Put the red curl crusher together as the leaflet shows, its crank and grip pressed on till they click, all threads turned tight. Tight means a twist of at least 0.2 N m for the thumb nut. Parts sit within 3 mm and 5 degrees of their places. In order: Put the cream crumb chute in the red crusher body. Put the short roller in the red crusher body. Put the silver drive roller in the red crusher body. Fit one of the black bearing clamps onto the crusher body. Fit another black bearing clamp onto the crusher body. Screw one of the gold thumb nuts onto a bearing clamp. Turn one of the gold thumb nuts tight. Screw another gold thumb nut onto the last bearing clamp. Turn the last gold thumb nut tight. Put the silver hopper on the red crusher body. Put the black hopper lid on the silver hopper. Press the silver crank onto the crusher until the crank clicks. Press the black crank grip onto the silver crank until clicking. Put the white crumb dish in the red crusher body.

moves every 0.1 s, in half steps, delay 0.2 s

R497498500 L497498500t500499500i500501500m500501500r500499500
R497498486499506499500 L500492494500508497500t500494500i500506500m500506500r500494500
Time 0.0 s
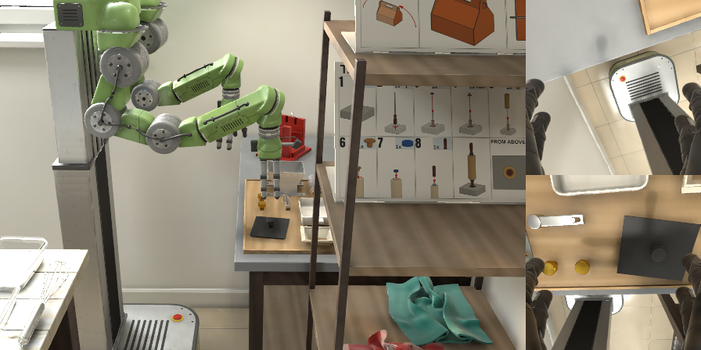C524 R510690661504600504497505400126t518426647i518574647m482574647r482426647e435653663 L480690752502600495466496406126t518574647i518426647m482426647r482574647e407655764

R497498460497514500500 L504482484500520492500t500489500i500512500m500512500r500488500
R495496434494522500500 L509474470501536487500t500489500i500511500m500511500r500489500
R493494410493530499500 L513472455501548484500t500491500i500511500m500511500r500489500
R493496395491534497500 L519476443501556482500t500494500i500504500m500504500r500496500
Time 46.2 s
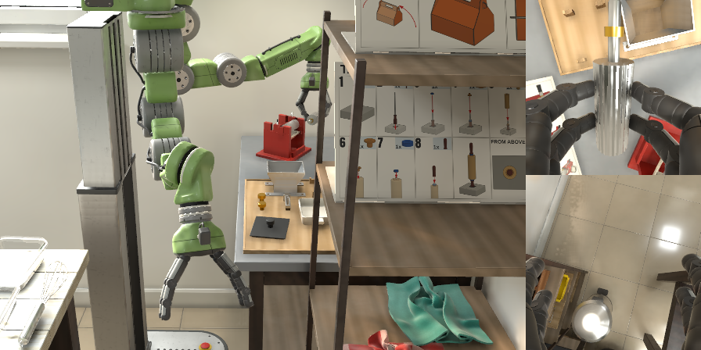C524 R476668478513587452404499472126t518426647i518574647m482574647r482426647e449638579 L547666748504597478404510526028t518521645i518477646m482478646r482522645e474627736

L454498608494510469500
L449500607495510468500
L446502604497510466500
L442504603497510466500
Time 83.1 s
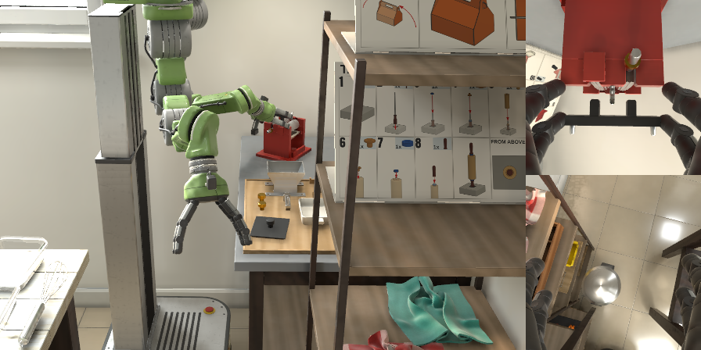C524 R475668533513587452404499473126t518426647i518574647m482574647r482426647e450638635 L518683784546551573416499554091t518554647i518446647m482444646r482556646e429665785

hold
Lm500517501
L497502503r500483501
L497508503m500517500
L499514501
L499518501r500482501
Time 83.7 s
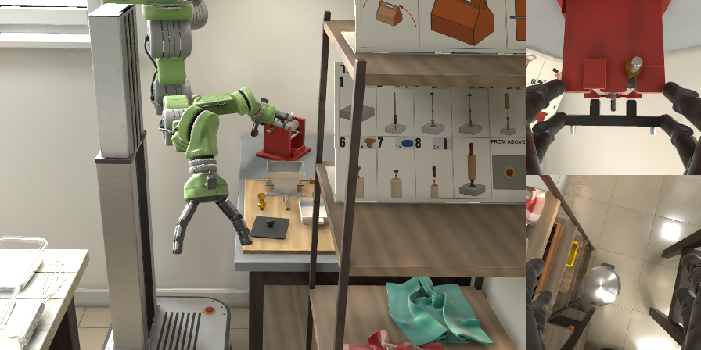C524 R475668533513587452404499473126t518426647i518574647m482574647r482426647e450638635 L518684784546551573416499554091t518554647i518446647m482445647r482556646e429665785

L499518501m500518500
L499518501499502499500
L497518503r500481500
L497512503
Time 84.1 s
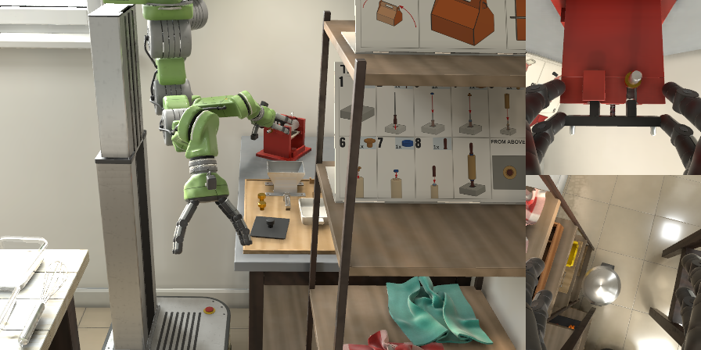C524 R475669533513587452404499473126t518426647i518574647m482574647r482426647e450638635 L518688784546551573416499554091t518554647i518446647m482445646r482556646e429666785

hold
Lm500519501
Lr500480501
Lt500504500i500496500m500516501r500484501
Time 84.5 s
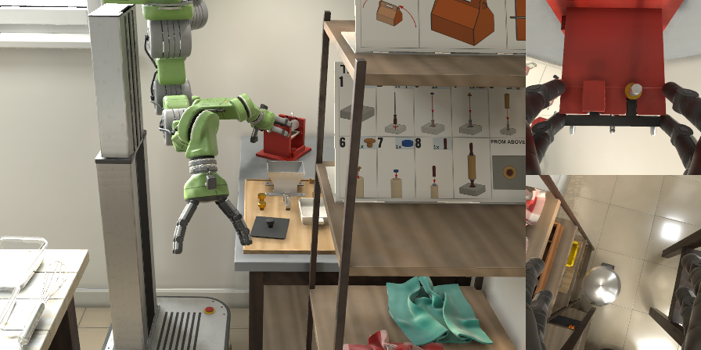C524 R475668533513587452404499473126t518426647i518574647m482574647r482426647e450638635 L518690784547551572416499555091t518554647i518446647m482445646r482555646e428666786

Lt500509500i500491500m500510503r500490503
Lm500508503r500492503
Lm500507503r500493503
Lm500506502r500494502
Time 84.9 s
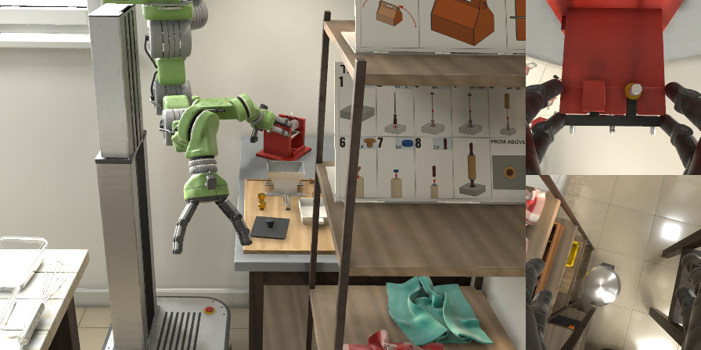C524 R475668533513587452404499473126t518426647i518574647m482574647r482426647e450638635 L518690784547551572416500555104t518560647i518440647m482444647r482556647e428666786

Lm500504501r500495501
Lm500503501r500496501
Lm500502500r500498500
Lm500501500r500499500
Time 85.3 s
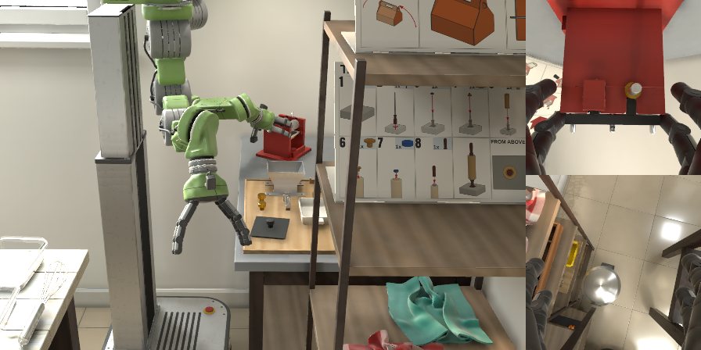C524 R475668533513587452404499473126t518426647i518574647m482574647r482426647e450638635 L518689784547551572416500555109t518563647i518438647m482444648r482556649e428666786

Lm500499500r500500499
Lm500499500r500501499
Lm500498499r500502499
Lm500497499r500503499
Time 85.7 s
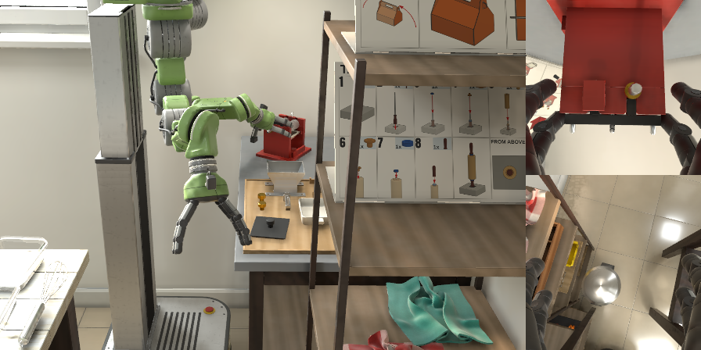C524 R475668533513587452404499473126t518426647i518574647m482574647r482426647e450638635 L518690784547551572416500555109t518563647i518438647m482442648r482557648e428666786

R500498508 L497498500m500497499r500504499
R506500525503496503500 L488486483m500497499r500504499
R512502548509494506500 L481476465496500499500t500495500i500503500r500498500
R520504575511490508500 L491472452477506495500t500489500i500508500r500491500
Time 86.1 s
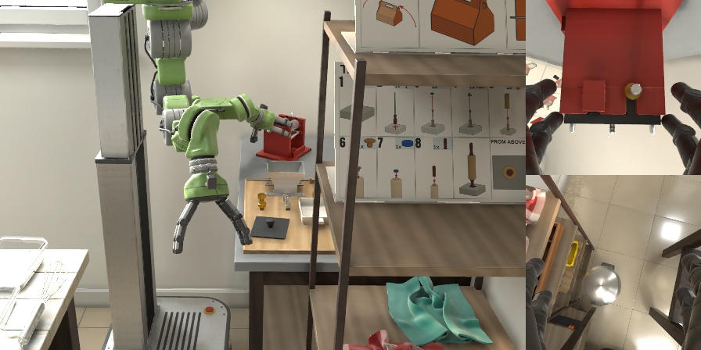C524 R476669535512587452404498472126t518426647i518574647m482574647r482426647e450639636 L517689783547551572416499555109t518563647i518438647m482439647r482561647e428666786

R524506590516488510500 L511478449459510491500t500487500i500511500r500488500
R527510599517488511500 L532486450445512488500i500512500r500489500
R527512601520486511500 L547496451439510488500t500495500i500512500r500488500
R528518603520486511500 L560500452436508488500t500497500i500512500r500488500
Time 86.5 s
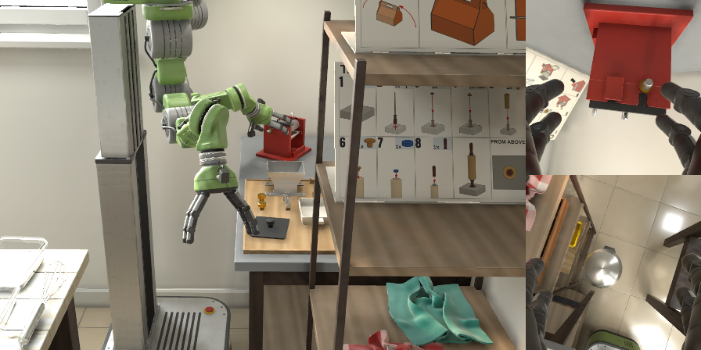C524 R481670552510592461407495464126t518426647i518574647m482574647r482426647e450639644 L519685772553564555420517557085t518550647i518449647m482438647r482550647e429665786

R528522600520486511500 L567502451436506488500t500496500i500512500r500488500
R530530599519486510500 L573502445435500490500t500495500i500512500r500488500
R527536596520484508500 L574504438433496491500t500494500i500512500r500488500
R525548592520484508500 L575506431436490494500t500494500i500512500r500488500
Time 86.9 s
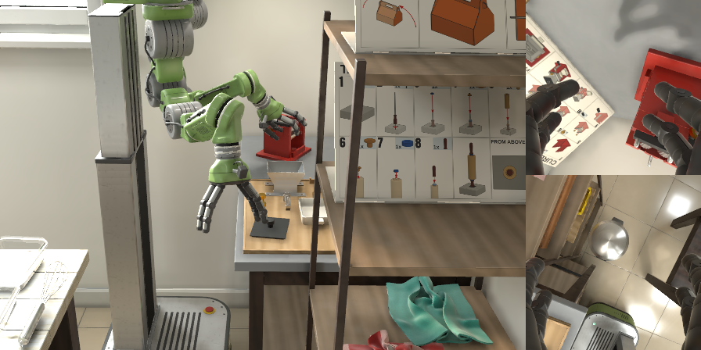C524 R487675572507596474411494455126t518426647i518574647m482574647r482426647e450640654 L532686760559578521424546545066t518545647i518463647m482438647r482536647e432665781

R524556587520486508500 L571508424438486498500t500493500i500510500r500495500
R522566580520486508500 L568508416443480501500t500490500i500506500r500495500
R519570572520486505500 L564508411449474504500t500488500i500503500r500497500
R515568562517486505500 L559508404453472508500t500488500
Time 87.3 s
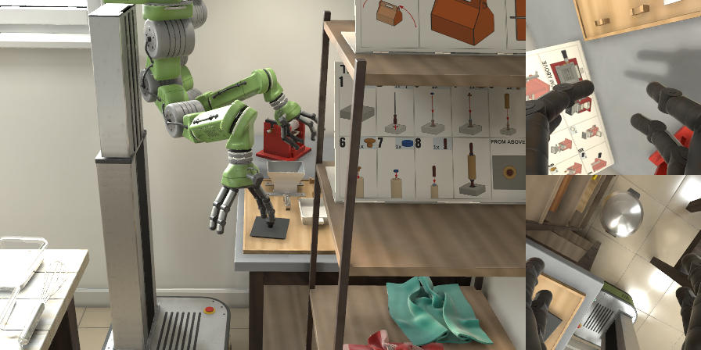C524 R492686590503599487417495445126t518426647i518574647m482574647r482426647e450642661 L547688744560580494421560514044t518536647i518475647m482438647r482526647e443666775

R514560552516488504500 L554508402458470512500t500498500i500506499m500508501r500494499
R509544539511492503500 L545512399462468513500t500494498i500514496m500520501r500486496
R505526527507494501500 L538516398465466516500t500497500i500499500m500504500r500501500
R500512514 L534522396465466519500i500495501m500503499r500505501
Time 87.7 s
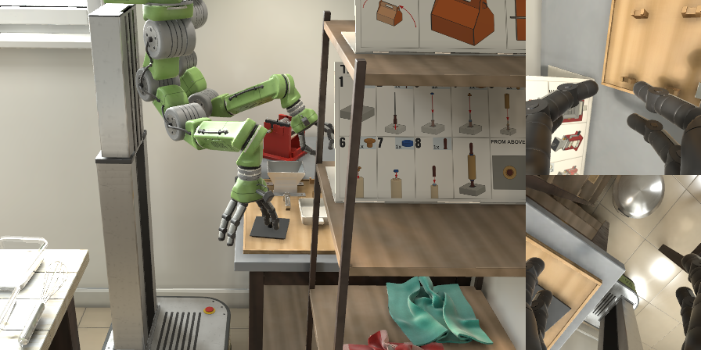C524 R496699601500600498422499438126t518426647i518574647m482574647r482426647e449645664 L559690723556581483418553479028t518526646i518482646m482446647r482518645e458663767

L531524396465468522500m500504499
R499498501501500499500 L527528398465470525500m500511500
L524528401464472526500m500512500
L521528406465476527500m500512500
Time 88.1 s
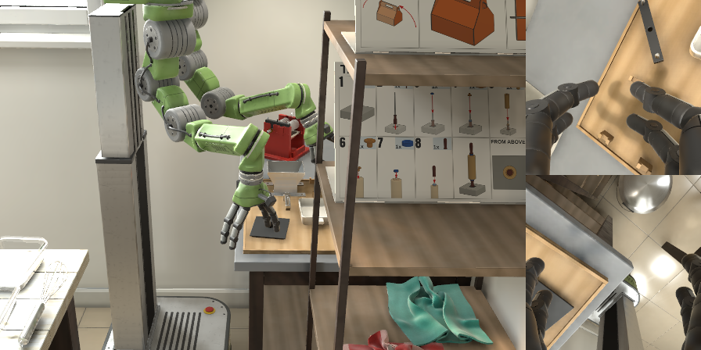C524 R496700603500600500423500437126t518426647i518574647m482574647r482426647e449646664 L565695702548584476419532450029t518523647i518478646m482454647r482523646e471658757

L519524421468480525500m500512500
L512516442473486519500m500512500
L508510463482492513500m500512500
L503504483490498507500t500494498i500508498m500506498r500492498
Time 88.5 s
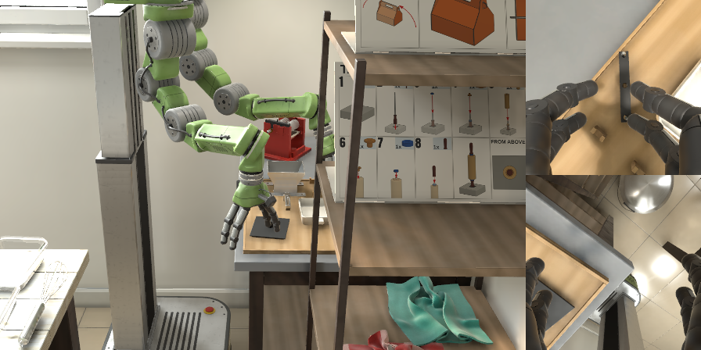C524 R496700603500600500423500437126t518426647i518574647m482574647r482426647e449646664 L569701684538585464425506435030t518523647i518477646m482468647r482523646e481652750

L499500496t500488496i500517494m500513496r500483494
Lt500501500i500498500m500503500r500502500
Lt500506502
Li500490503r500510503
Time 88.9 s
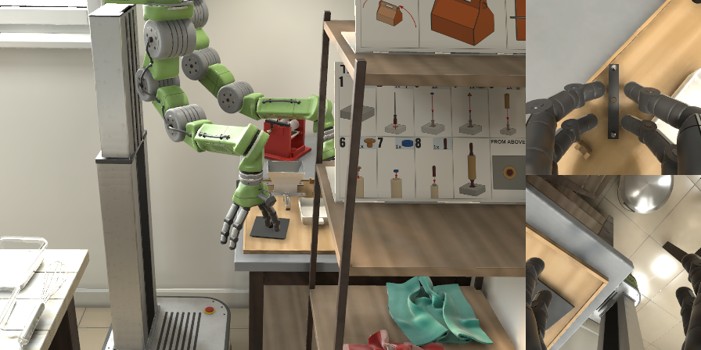C524 R496700603500600500423500437126t518426647i518574647m482574647r482426647e449646664 L569701682535585461425501434012t518516644i518487643m482480645r482513643e482651749

hold
R497498500
hold
hold
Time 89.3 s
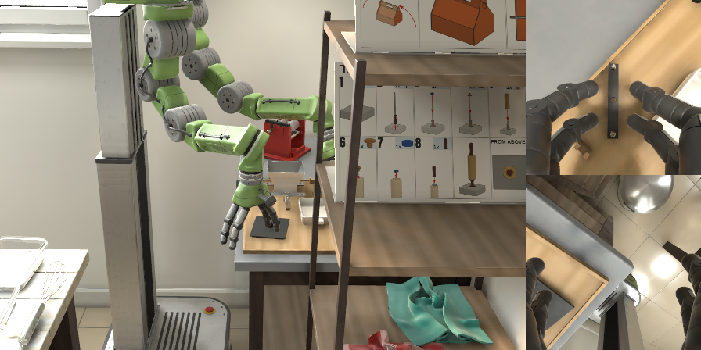C524 R496700603500600500423500437126t518426647i518574647m482574647r482426647e449646664 L569701682535585461425501434029t518523647i518478646m482477646r482523646e482651749

L499500501
L504514496500498500500
L511528489
L512534484
L514532486499500499500
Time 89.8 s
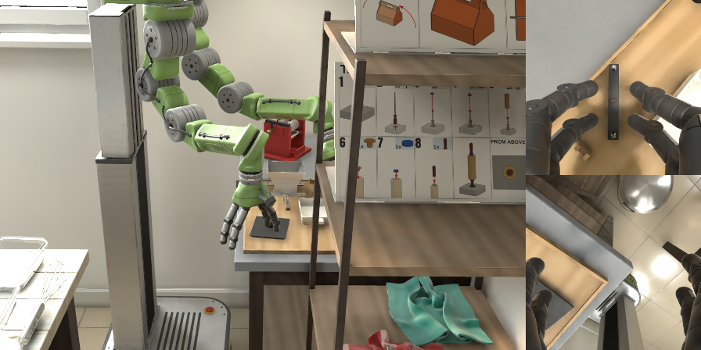C524 R496700603500600500423500437126t518426647i518574647m482574647r482426647e449646664 L570704681535585461426500433029t518523647i518478646m482477646r482523646e484650748

L510528490
L507522493
L503510497
hold
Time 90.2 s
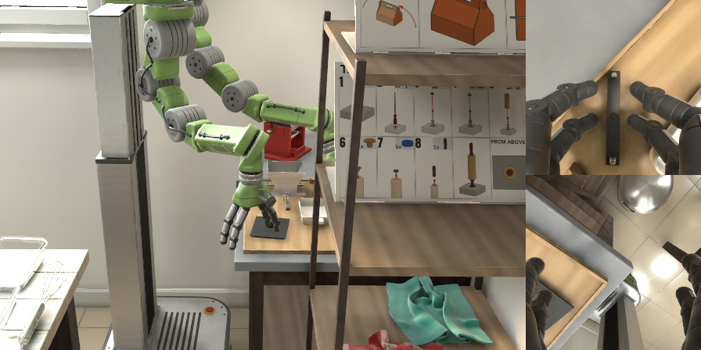C524 R496700602500600500423500437126t518426647i518574647m482574647r482426647e449646664 L573710678536585461426500433029t518523647i518478646m482477646r482523646e487648745

hold
Lt500497500i500502500m500502500r500498500
Lt500492500i500508500m500508500r500492500
Lt500488500i500511500m500511500r500489500
Lt500496499i500505499m500505499r500495499
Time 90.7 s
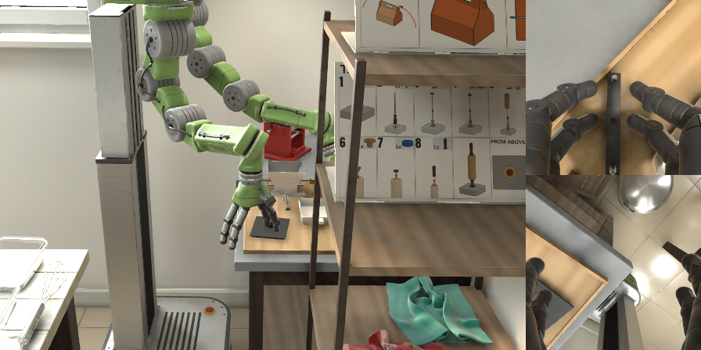C524 R496700603500600500423500437126t518426647i518574647m482574647r482426647e449646664 L573711677536585461426500433026t518521647i518479646m482478646r482522646e487648745

Lt500484493i500523490m500523490r500478490
Lt500498500i500503500m500504500r500497500
Lt500493498i500510496m500514495r500486495
Lt500490495i500515492m500522489r500478489
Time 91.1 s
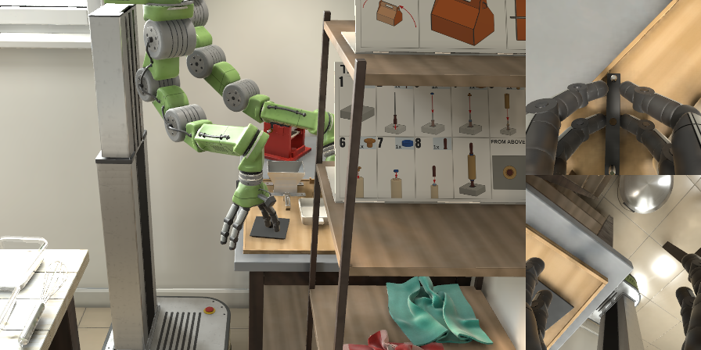C524 R496700602500600500423500437126t518426647i518574647m482574647r482426647e449646664 L573711677536585461426500433000t518507643i518494643m482488645r482513645e487648745

Lt500479487i500529481m500536477r500464477
Lt500484491i500521487m500530483r500470483
Lt500492495i500511494m500521490r500479490
Lt500499499i500501499m500511495r500489496
Lt500506502i500492503m500501500r500498500
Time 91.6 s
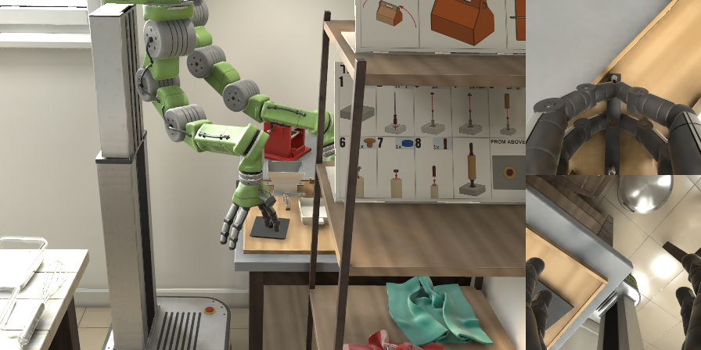C524 R496700603500600500423500437126t518426647i518574647m482574647r482426647e449646664 L573711677536585461426500433000t518506644i518496642m482488646r482512645e487648745

Lt500506501m500502499
Lt500504501
Lt500490495i500514493m500520491r500481491
Lt500476486i500532479m500537477r500464477
